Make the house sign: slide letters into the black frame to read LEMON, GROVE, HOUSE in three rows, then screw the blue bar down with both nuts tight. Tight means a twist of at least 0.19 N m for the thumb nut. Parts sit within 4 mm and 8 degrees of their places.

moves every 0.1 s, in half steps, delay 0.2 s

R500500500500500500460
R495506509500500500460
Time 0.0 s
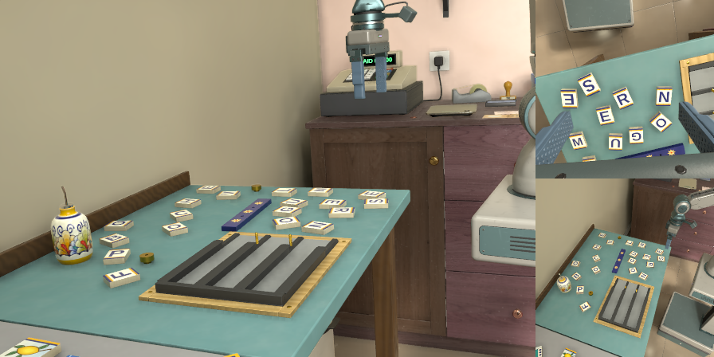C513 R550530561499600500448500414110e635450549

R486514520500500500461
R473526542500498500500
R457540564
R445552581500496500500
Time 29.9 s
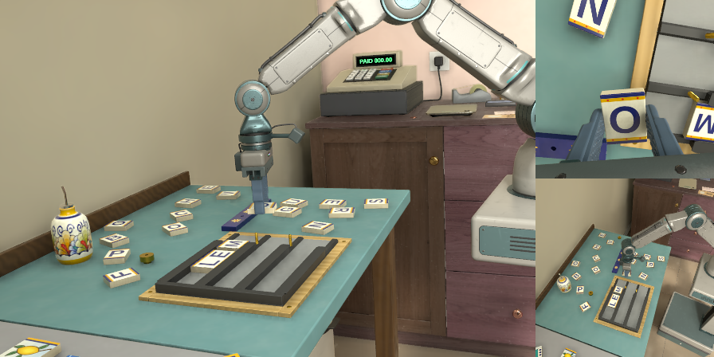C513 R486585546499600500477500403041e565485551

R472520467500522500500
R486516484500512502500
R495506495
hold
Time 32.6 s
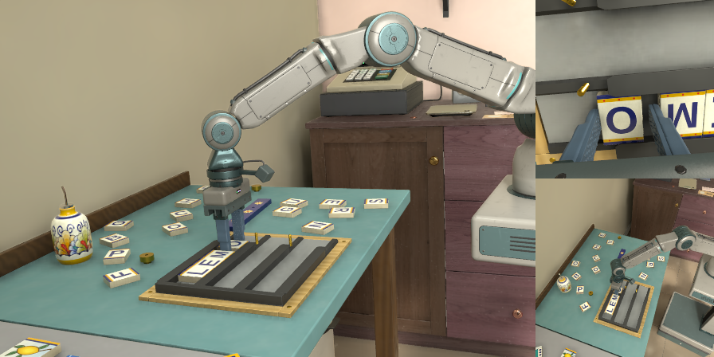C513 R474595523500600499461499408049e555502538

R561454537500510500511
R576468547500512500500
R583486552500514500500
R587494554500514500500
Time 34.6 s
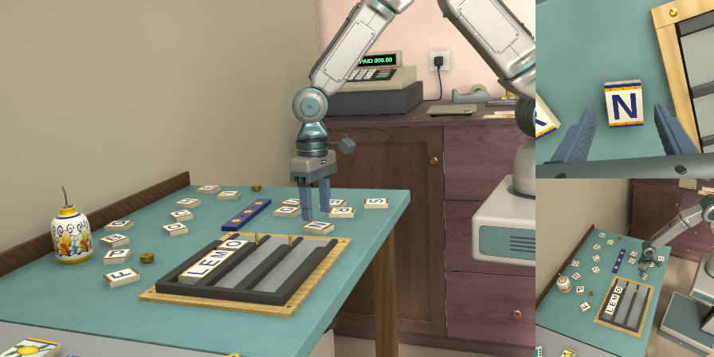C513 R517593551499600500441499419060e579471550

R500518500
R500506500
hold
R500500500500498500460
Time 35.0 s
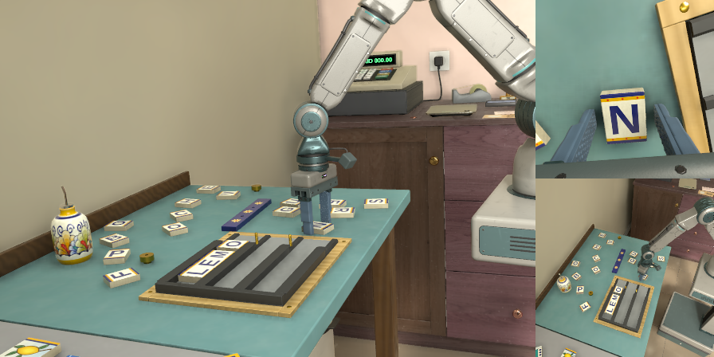C513 R517598550499600500441499419060e576473550

R500500500500498500460
R500500500500500500460
R500500500500500500490
R500488500500500500490
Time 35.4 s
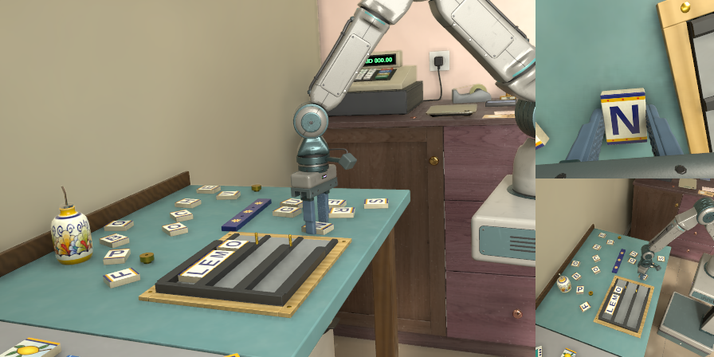C513 R517598550499600500442499419041e576474550

R500468500500500500490
R490448497500498500500
R469438490500494500500
R443446483500490500500
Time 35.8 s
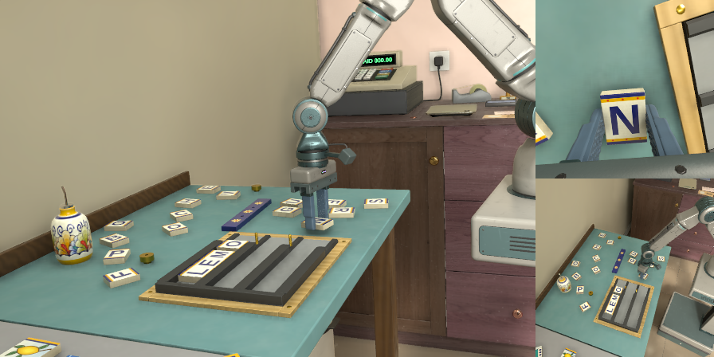C513 R516593550499600500442499419041e579471550

R422464475500488500500
R412482470500484500500
R406494469500482500500
R406502469500482500500
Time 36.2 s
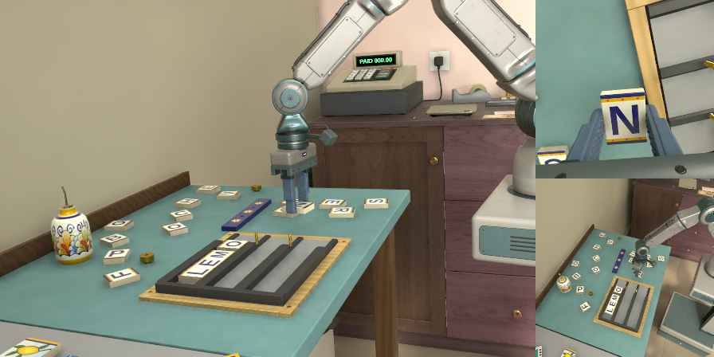C513 R502585546499600500449499414041e575475548

R408508469500484500500
R420512473500486502500
R442518483500490502500
R467516490
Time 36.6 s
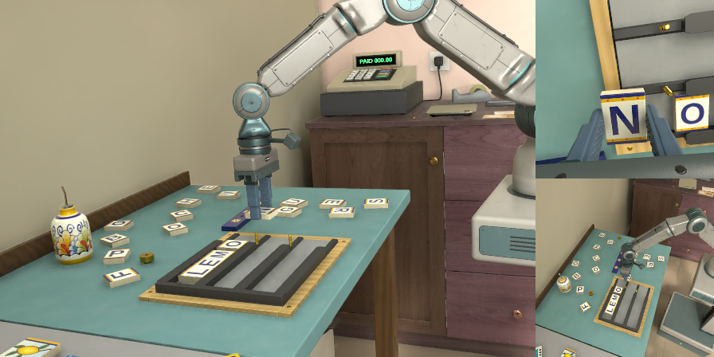C513 R484586539500600500459500409041e563487546

R485510496500498500500
hold
hold
hold
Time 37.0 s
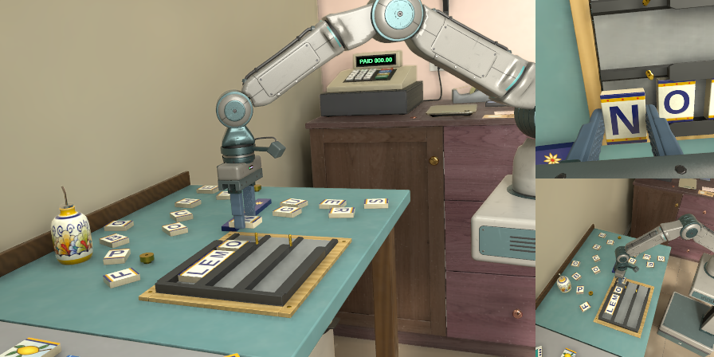C513 R480588538500600500461500408041e560492546

hold
R500520500
R500538500
R500544500
R500532498
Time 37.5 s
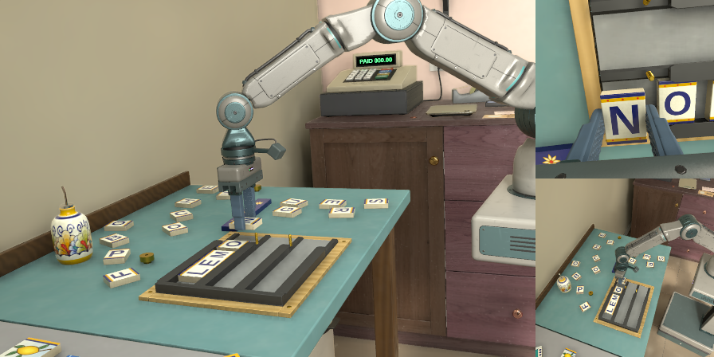C513 R480591538500600500461500408041e560492546

R499518494
R494510487500500502510
R486502471500500500508
R483502458
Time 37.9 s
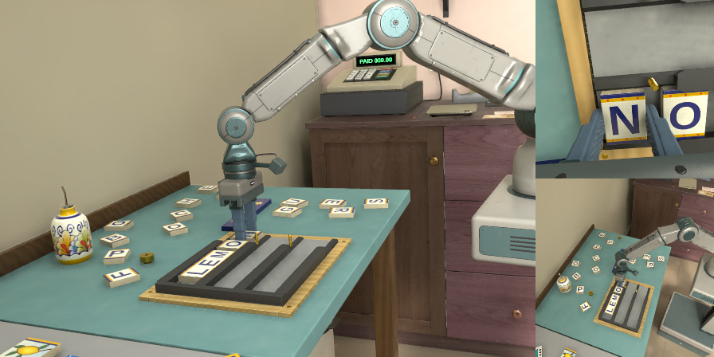C513 R480596537500600500461500408041e558496545

R480500450
R480498454
R486498465
R491496479
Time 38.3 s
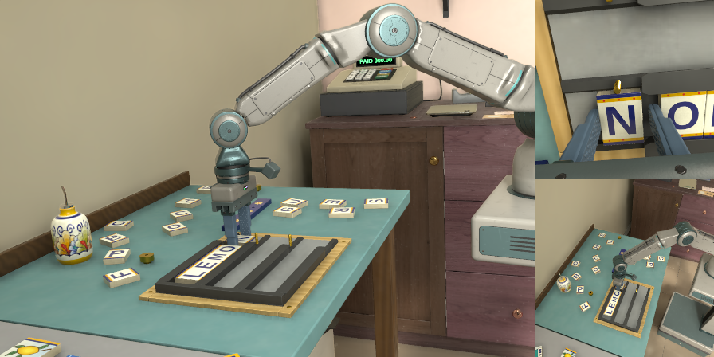C513 R476596528500600500461500408049e555500540

R497480490
R500464504
R514466533
R528484563
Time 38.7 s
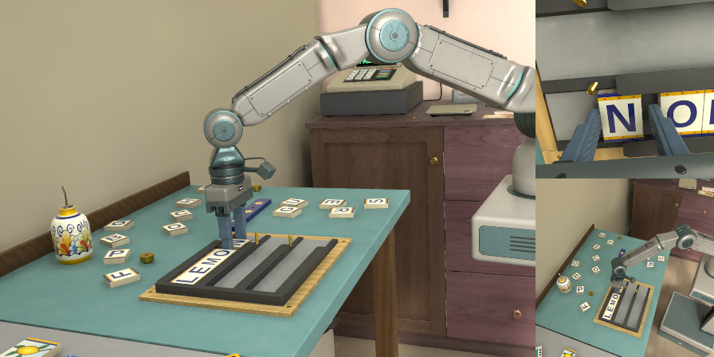C513 R475593525500600500461500408049e556500539

R531496575
R528500567
R517516538
R508532513
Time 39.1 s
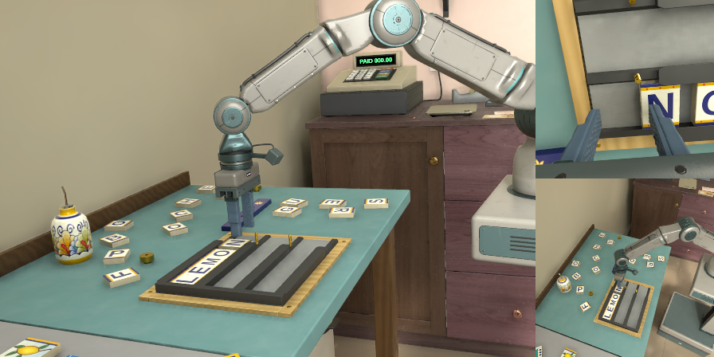C513 R480591538500600500461500408049e559493545

R497528492500500500500
R492512485
R489500477
R491500475
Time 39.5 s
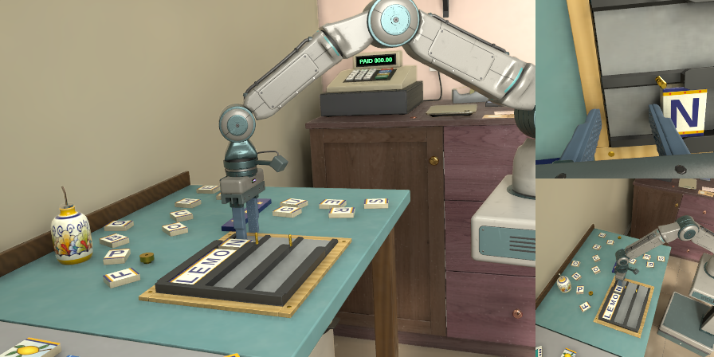C513 R480595538499600500461499408049e558495546

R491500479
R494500487
hold
hold
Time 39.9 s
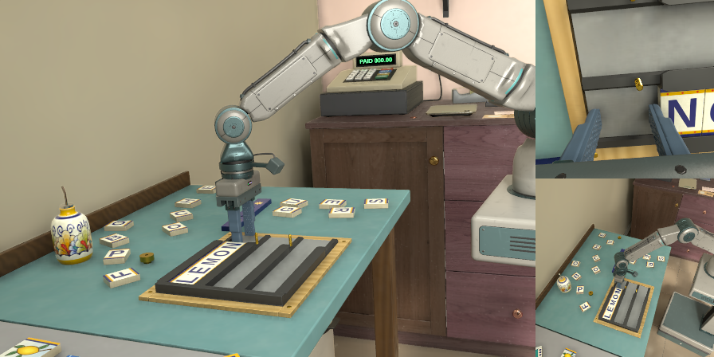C513 R479595534500600500461500408048e557496544

hold
R502480502
R505460509
R516446534500502500500
R528450561500506500505
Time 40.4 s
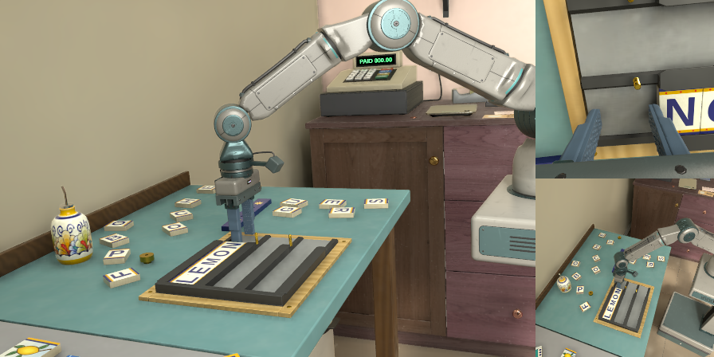C513 R479593534499600500461500408049e557496544

R538466584500508500500
R544482593500508500500
R546496599500510500500
R546498599500510500500
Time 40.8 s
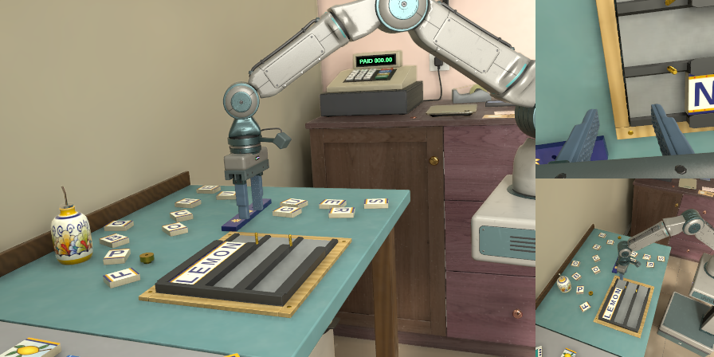C513 R485585549499600500457499410054e565486551

R546500599500510500500
R546502597500508500500
R546508597500510498500
R543514591500510500500
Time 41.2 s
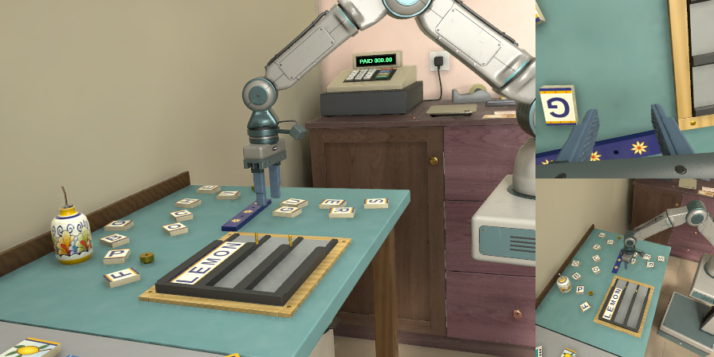C513 R494585569499600500451499413054e570480560

R533524571
R522530546500504500500
R509522521
R503510508
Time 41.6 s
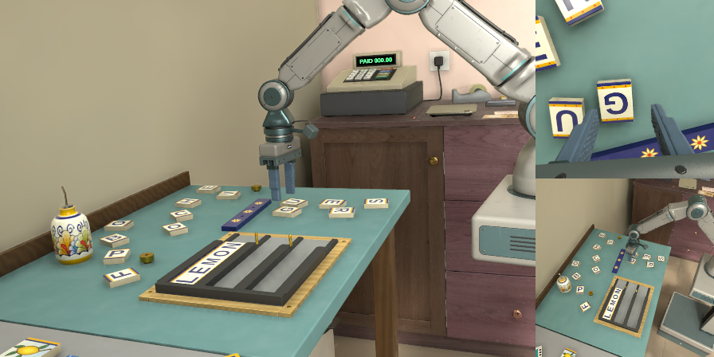C513 R501589584499600499447499415054e572479567

hold
hold
hold
R500520500
R502538500
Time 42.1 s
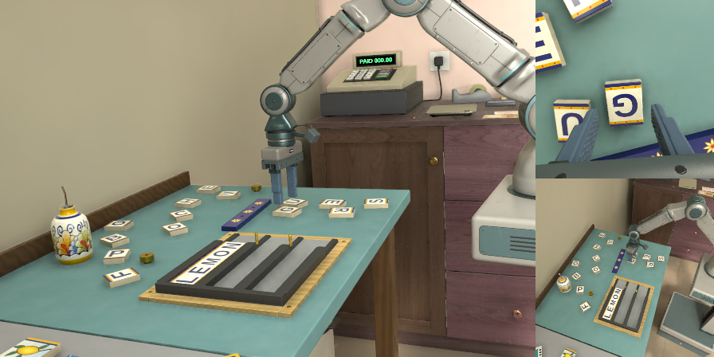C513 R501590585499600500447499415054e572480567

R502546498
R500534500
R500518500
hold
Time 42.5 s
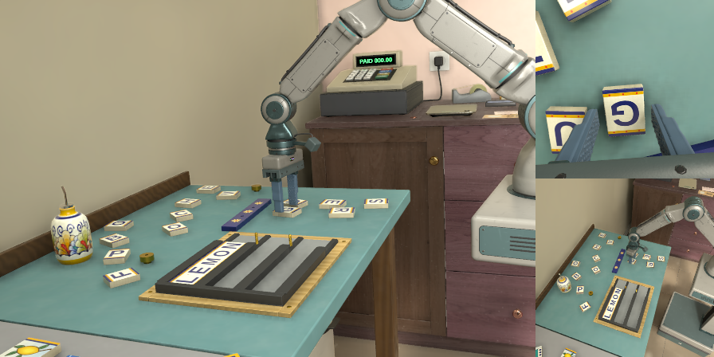C513 R501597585499600500447499415054e569483568

hold
R500500500502500500460
R500500500502500500460
R500500500500500500460
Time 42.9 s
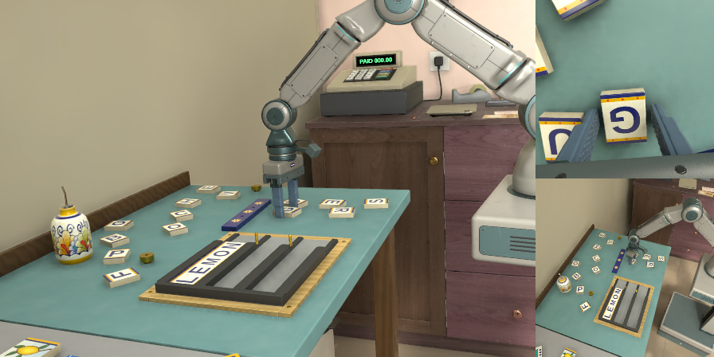C513 R501598585499600500447499415054e568484568

R500500500500500500490
R500496500500500500490
R500480500500500500490
R500458496
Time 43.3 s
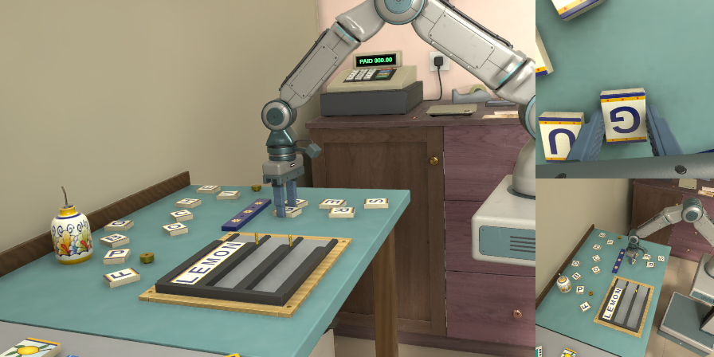C513 R501598585499600500447500415041e568484568

R497440476500498500500
R496436448500496500500
R492452418500492500500
R490474402500492500500
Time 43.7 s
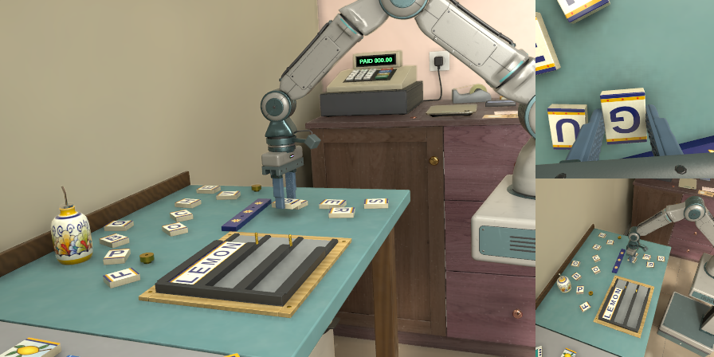C513 R501590582499600500447500415041e572479564

R489490395500490500500
R489498393500490500500
R489500391500490500500
R489502393498490500500
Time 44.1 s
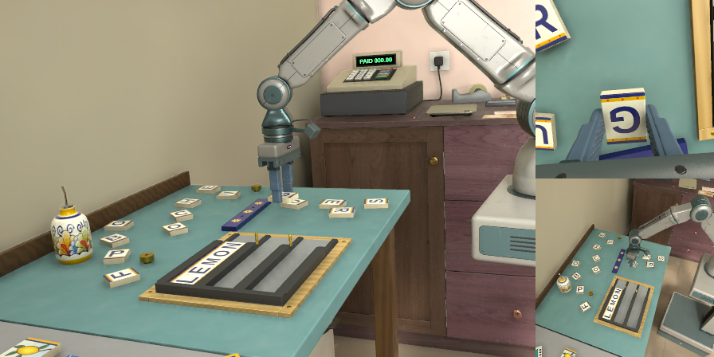C513 R499585563499600500453500412041e573476555

R489504395498490500500
R490508400500492500500
R492514418500494500500
R495520442500496500500
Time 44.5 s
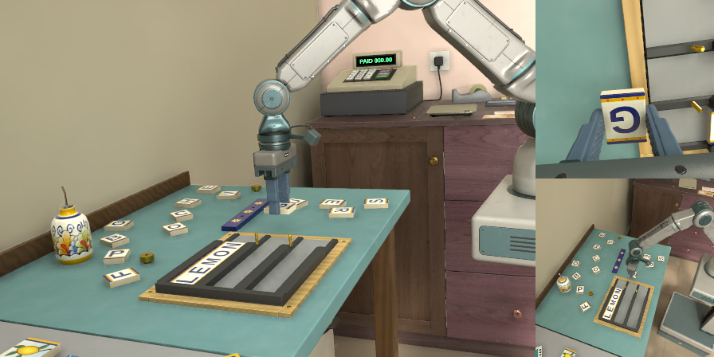C513 R497585541499600500459499409041e571478546

R497514474
R499506492
hold
hold
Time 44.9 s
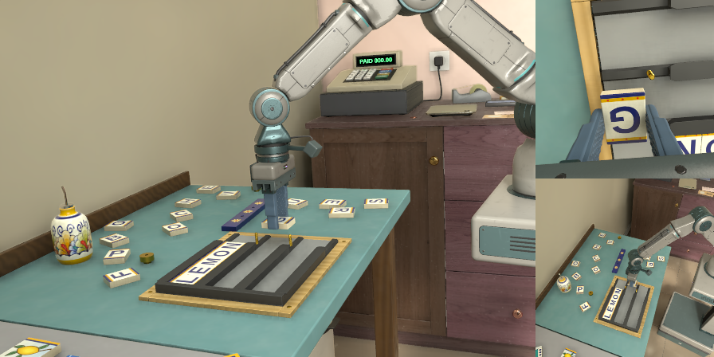C513 R496588531499600500461500408041e570480542

hold
R500518500500498500500
R500538500
R500544500
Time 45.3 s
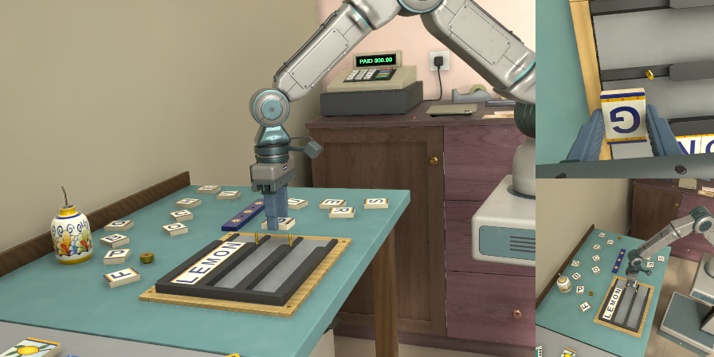C513 R496588531499600500461499408041e569480542

R500534500
R497518494500500500500
R494508487500500500510
R488502471500500500508
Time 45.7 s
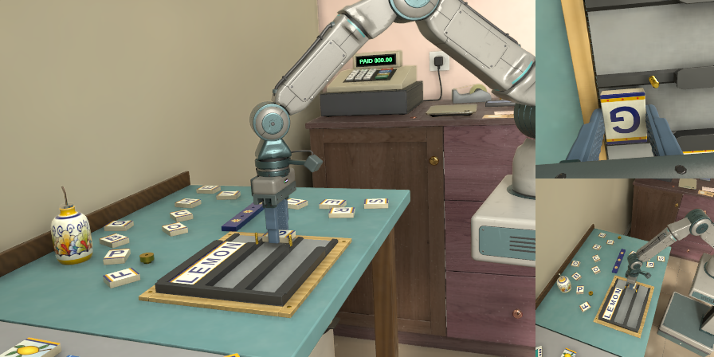C513 R496595531499600500462499408041e567483542

R483502458
R477498444
R475498441
R480498454
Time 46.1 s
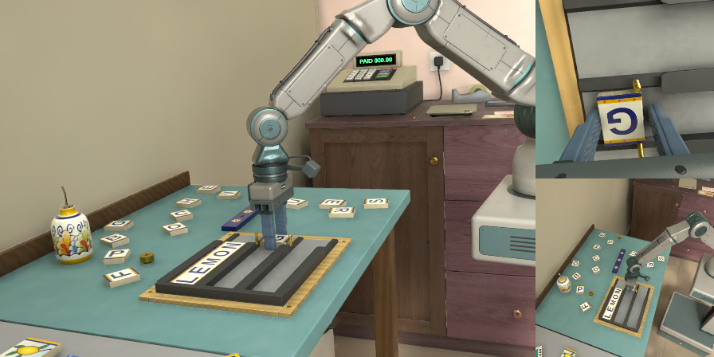C513 R494596525499600500462500408049e564487538

R489500475
R495500491
hold
hold
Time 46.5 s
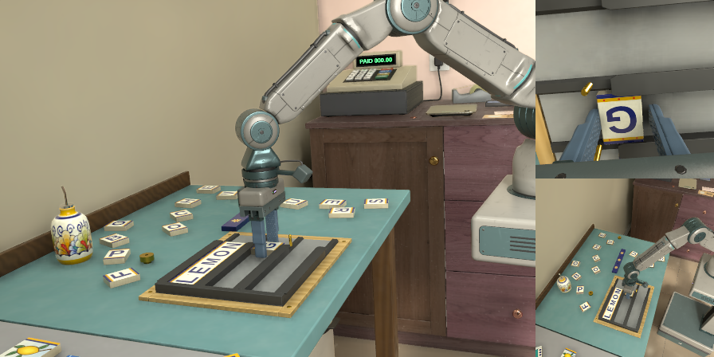C513 R491596517499600500461500408049e563490535

hold
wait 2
R502478502
R505458507
R522444530500498500500
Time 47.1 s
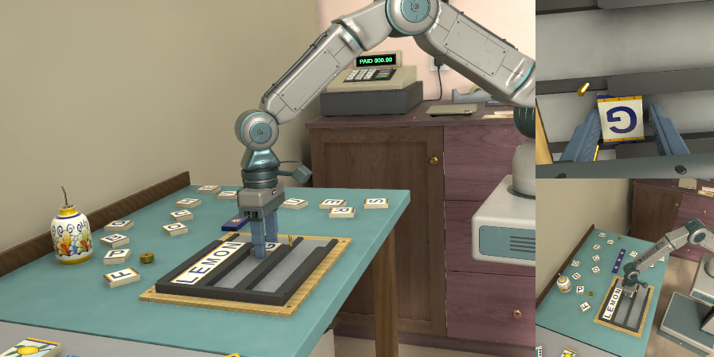C513 R490596516499600500462500408049e563489535

R541448555500496498508
R558462578500494500500
R565478589500492500500
R570492594500492500500
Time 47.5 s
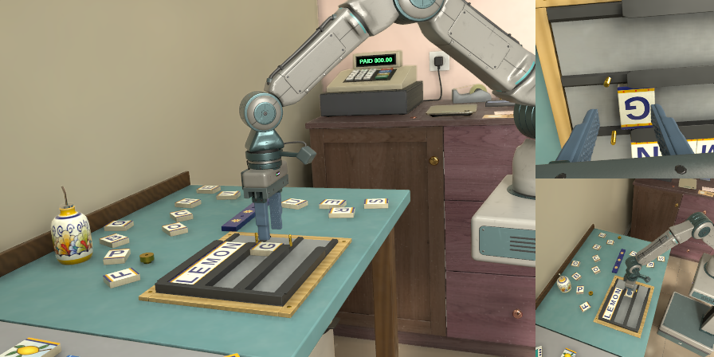C513 R495586524499600500463499407057e571479540

R570498594500492498500
R572500594500492498500
R572500594500490498500
R570500594500490500500
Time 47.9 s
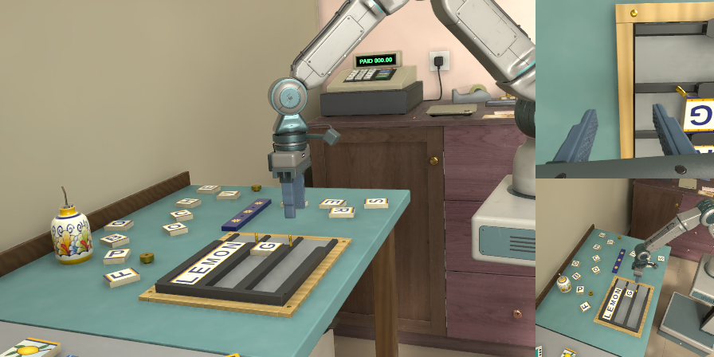C513 R509584542499600500469499405057e580470550

R570502594502492500500
R570506594502492500500
R567514589500492500500
R551524570500494500500
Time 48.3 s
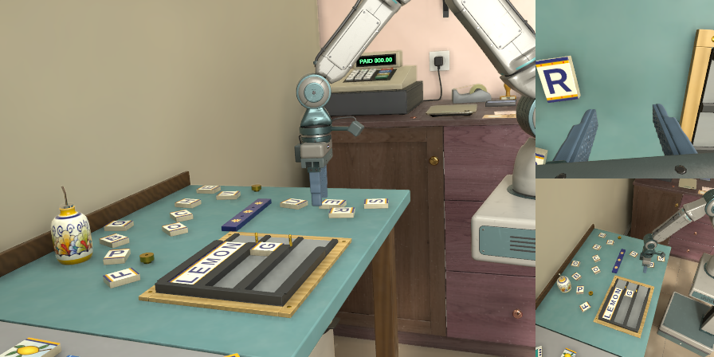C513 R523585562499600500475500403057e589465558

R534532546
R517524520
R507510507
hold
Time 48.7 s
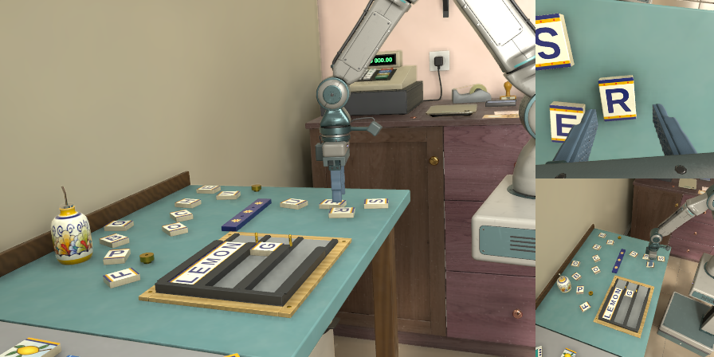C513 R532590574499600500478500402057e590465564

hold
hold
R498520500500498500500
R500538502
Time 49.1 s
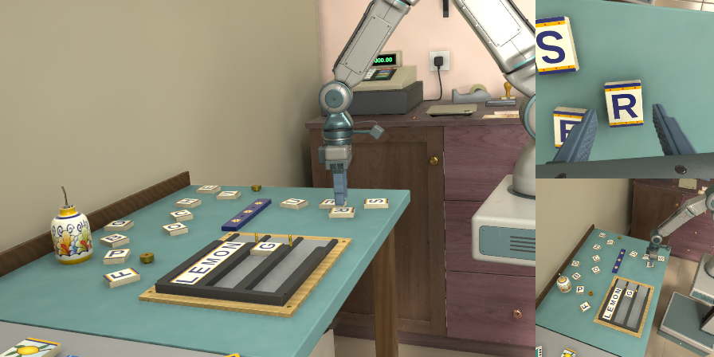C513 R532590575499600500478500402057e590465563

R500544500
R500534500
R500518500
R500508500
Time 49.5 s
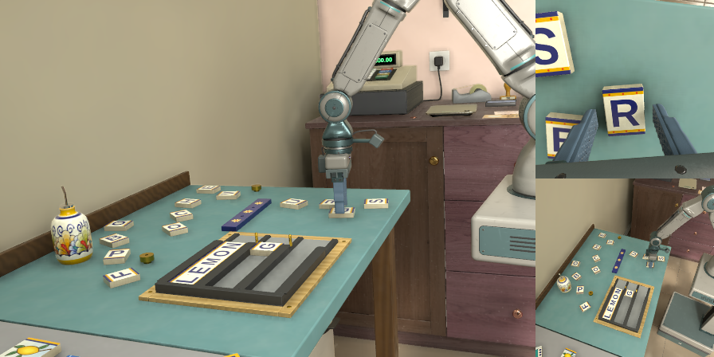C513 R532597575499600500479500402057e585468565

hold
R502500500500500500460
R500500500500500500460
R500500500500500500460
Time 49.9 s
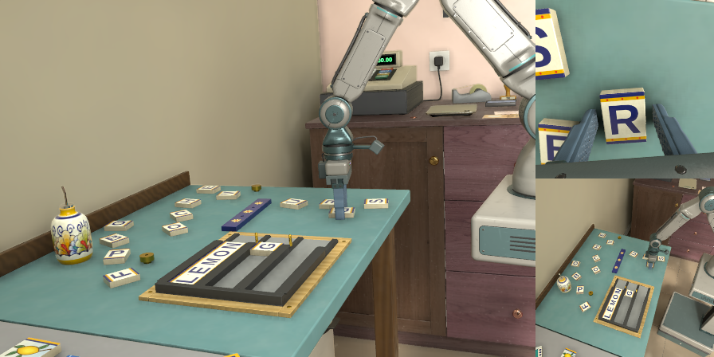C513 R532598575499600500479500402057e585468565

hold
hold
R500498502500500500460
R500498502500500500490
R500500500500500500490
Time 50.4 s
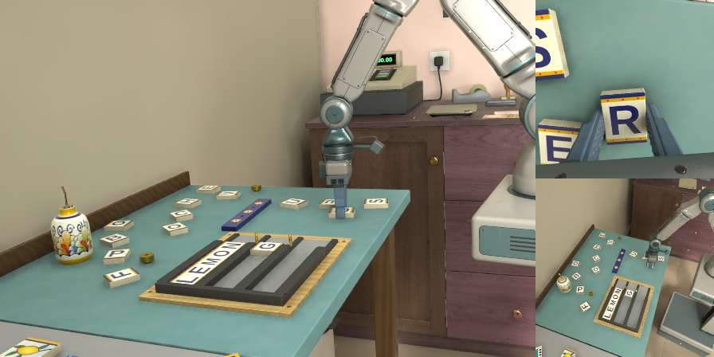C513 R532598575499600500479500402041e585469565

R500500500500500500490
hold
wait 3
R500478500
R500456496500496500500
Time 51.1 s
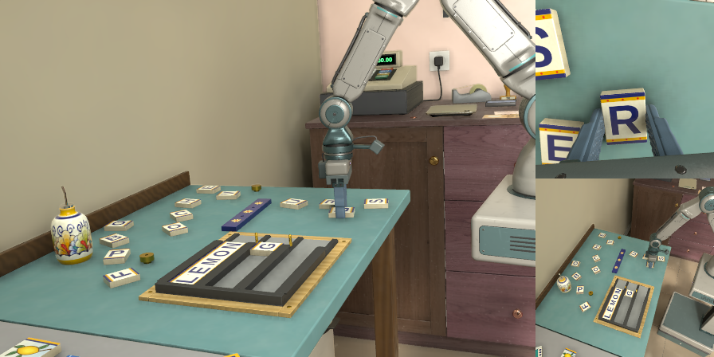C513 R532598575499600500479500402041e585468565

R498432480500474500500
R497426460500446500500
R495444440500420498500
R495470428500404498500
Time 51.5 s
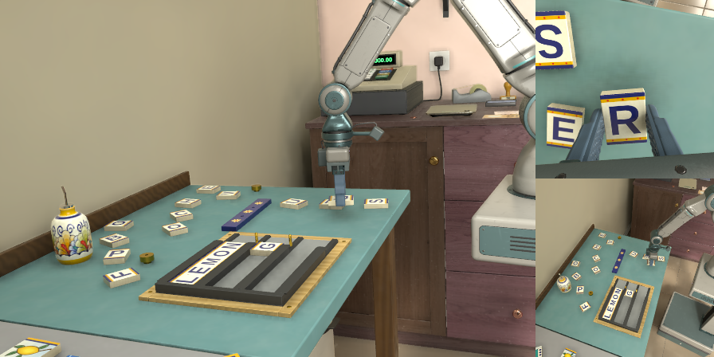C513 R532587571499600500496500400041e592463563

R493492424500396498500
R493498424500394500500
R495500422500394500500
R493500422498396500500
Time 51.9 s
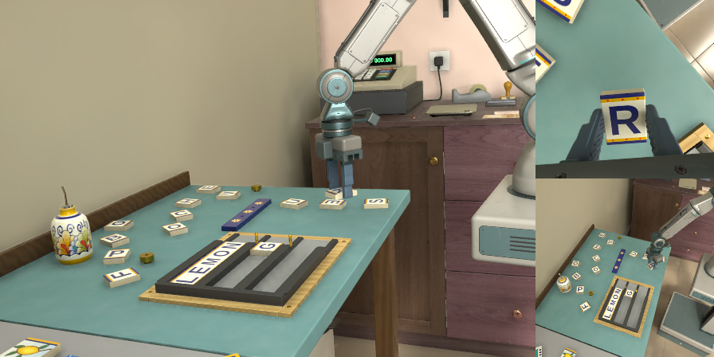C513 R531583556500600500561501421041e594462561

R493500422498396500500
R493500424498396500500
R493500422500394500500
R493500422500394500500
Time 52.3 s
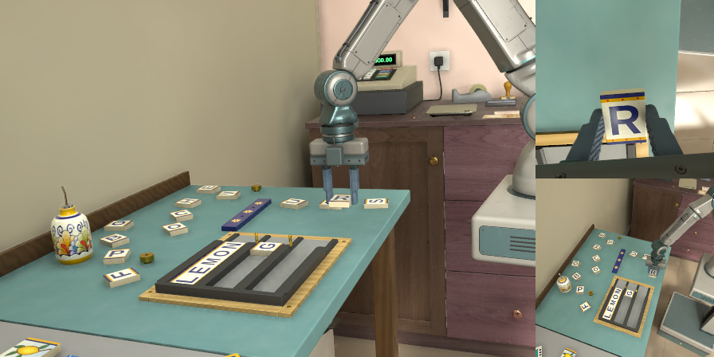C513 R530583543499600500596500473041e592463561

R495502422500394500500
R493500424498396500500
R495502424498396500500
R493506428500400500500
